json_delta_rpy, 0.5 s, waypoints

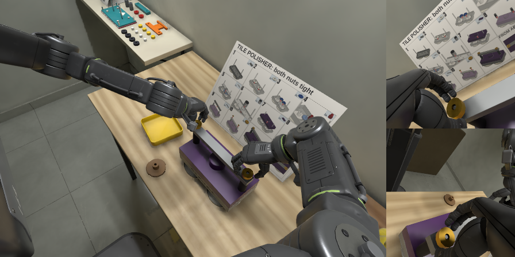R 502 -98 174, -4 0 -100, -56 83 3, 36, tips 12 15 104, 20 63 105, 5 63 105, -8 34 56, -18 33 50. L 497 114 174, 5 0 -100, -97 -23 -5, 35, tips 13 -16 105, 20 -63 105, 5 -64 106, -8 -34 55, -18 -34 49. Base. Camera 213 -239 724, 38 49 -79, 80 -60 0

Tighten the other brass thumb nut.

{"right": {"position": {"x": 0.3, "y": -0.6, "z": -2.0}, "rotation": {"roll": -0.4, "pitch": -2.7, "yaw": -2.7}, "grip": 0.27, "thumb": {"thumb_x": 0.6, "thumb_y": 12.1, "thumb_z": -1.5}, "index": {"index_x": -0.5, "index_y": -7.7, "index_z": -0.5}, "middle": {"middle_x": 0.0, "middle_y": -8.0, "middle_z": -1.0}, "ring": {"ring_x": 0.0, "ring_y": 0.3, "ring_z": -0.3}, "little": {"little_x": 0.2, "little_y": 0.0, "little_z": 0.0}}, "left": {"position": {"x": 1.4, "y": -0.8, "z": -1.7}, "rotation": {"roll": 0.1, "pitch": 2.7, "yaw": -3.0}, "grip": 0.13, "thumb": {"thumb_x": 0.8, "thumb_y": -16.0, "thumb_z": -3.4}, "index": {"index_x": -0.5, "index_y": 9.3, "index_z": -1.0}, "middle": {"middle_x": -0.5, "middle_y": 9.9, "middle_z": -1.9}, "ring": {"ring_x": 0.0, "ring_y": 0.1, "ring_z": -0.6}, "little": {"little_x": 0.6, "little_y": 0.5, "little_z": 0.5}}, "base": {"forward": -0.1, "left": 0.0, "turn_left": 0.0}}
